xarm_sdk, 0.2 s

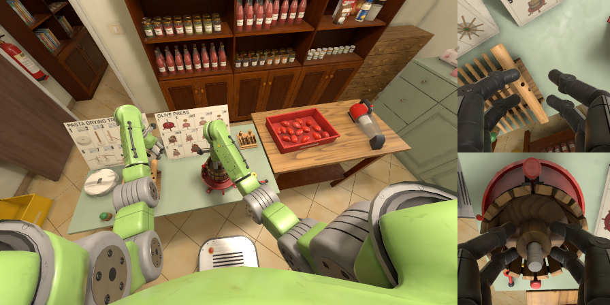R 504 8 168, 1 0 -100, 100 9 1, 39, tips 19 -28 146, 18 27 146, -18 29 146, -18 -28 146. L 567 329 208, 0 0 -100, -40 -92 0, 34, tips 19 25 146, 18 -25 147, -18 -25 146, -18 25 146. Base. Head -5 56. Camera 105 -5 859, 55 -5 -83, -10 -100 0
right.set_servo_cartesian([504.2, 8.3, 167.5, 179.3, -0.1, 95.2])
right.set_gripper_position(266)
right.move_thumb(18.6, -28.0, 145.9)
right.move_index(18.4, 27.5, 146.5)
right.move_middle(-18.4, 28.5, 146.3)
right.move_ring(-18.4, -27.9, 146.2)
left.set_servo_cartesian([567.5, 328.6, 207.7, 179.9, 0.1, -23.7])
left.set_gripper_position(227)
left.move_thumb(18.6, 24.9, 146.4)
left.move_index(18.4, -24.7, 146.5)
left.move_middle(-18.4, -25.1, 146.3)
left.move_ring(-18.4, 25.1, 146.2)
base.move(0.0, 0.0, 0.0)
head.move(-5.5, 56.1)

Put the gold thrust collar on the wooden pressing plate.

right.set_servo_cartesian([504.3, 8.2, 167.7, 179.3, -0.1, 95.2])
right.set_gripper_position(262)
right.move_thumb(18.8, -28.2, 145.9)
right.move_index(18.4, 27.2, 146.5)
right.move_middle(-18.4, 27.3, 146.2)
right.move_ring(-18.4, -27.5, 146.2)
left.set_servo_cartesian([567.6, 328.7, 207.6, 179.9, 0.0, -23.7])
left.move_index(18.4, -24.4, 146.5)
left.move_middle(-18.4, -25.2, 146.2)
left.move_ring(-18.4, 25.2, 146.1)
base.move(0.1, 0.0, 0.0)
head.move(-5.3, 56.0)
